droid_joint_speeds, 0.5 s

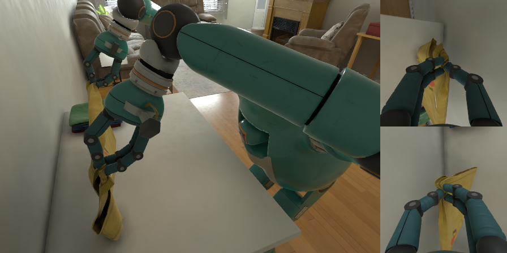R joints 145 70 -83 94 -89 86 55, 610 -181 296, 57 -1 -82, -82 -2 -57, 0, tips 0 -7 145, 12 6 146, -12 7 146. L joints 149 73 -88 94 -87 84 54, 610 195 296, 56 0 -83, 83 0 56, 0, tips 0 9 146, 12 -6 147, -12 -5 146. Torso joints 368. Base. Camera 582 508 555, -31 -77 -56, -93 37 0

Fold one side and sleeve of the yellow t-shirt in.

[-0.04, 0.09, 0.02, 0.20, 0.09, 0.04, 0.11, 1.00, 0.000, 0.000, 0.000, 0.000, 0.000, 0.000, 0.000, 0.000, 0.000, -0.03, 0.09, 0.02, 0.21, 0.07, 0.04, 0.11, 1.00, 0.000, 0.000, 0.000, 0.000, 0.000, 0.000, 0.000, 0.000, 0.000, 0.000, 0.000, 0.000, 0.000]
